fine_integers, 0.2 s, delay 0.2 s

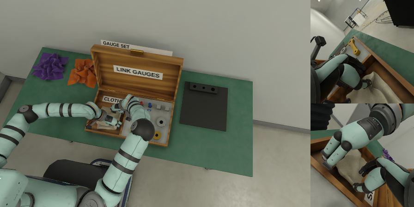R 498 -119 55, 0 0 -100, 0 100 0, 29, tips 13 18 104, 18 60 105, 4 60 105. L 415 -118 55, 0 0 -100, -1 100 0, 29, tips 12 -19 104, 18 -60 105, 3 -60 105. Base. Camera 199 -409 1107, 35 7 -93, 20 -98 0
49785,-11894,5529,-29,31408,-54,2914,1287,1826,10424,1763,5970,10487,354,6030,10488,41550,-11840,5520,83,-31374,-14,2863,1238,-1910,10417,1791,-6047,10523,333,-6019,10480,0,0,0

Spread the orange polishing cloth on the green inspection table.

49456,-12110,9686,1195,31367,-38,2998,1299,1750,10420,1760,6050,10475,357,6091,10485,41408,-10733,9649,1372,-31391,-35,2943,1247,-1840,10420,1788,-6110,10522,336,-6077,10477,-1,-12,0
